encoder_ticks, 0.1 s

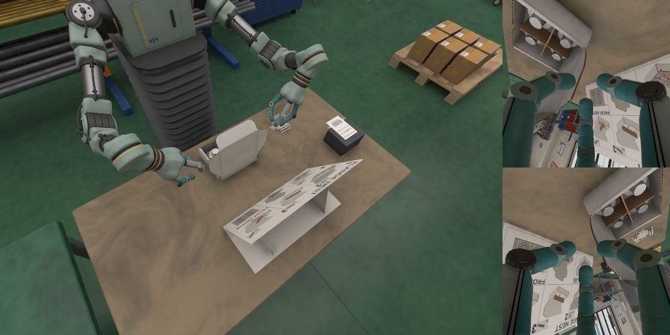R joints 58 25 -23 73 122 -132 -35, 606 -184 182, 6 57 -82, -38 77 51, 28, tips 0 -22 146, 19 11 147, -19 10 147. L joints 57 23 -20 75 121 -134 -33, 602 172 183, 7 -58 -81, 40 76 -51, 28, tips 0 22 146, 19 -11 146, -19 -11 147. Torso joints 401. Base. Camera 1013 -294 846, -39 34 -85, 60 80 4
2713,2336,1783,2874,3431,543,1655,28,0,-22,146,19,11,147,-19,10,147,2692,2314,1819,2907,3424,518,1674,28,0,22,146,19,-11,146,-19,-11,147,401,0,0,2048

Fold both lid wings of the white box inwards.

2694,2308,1783,2895,3387,570,1654,28,0,-21,146,20,11,146,-19,11,147,2687,2277,1816,2892,3377,536,1663,28,0,22,146,19,-11,146,-19,-11,147,401,0,0,2048
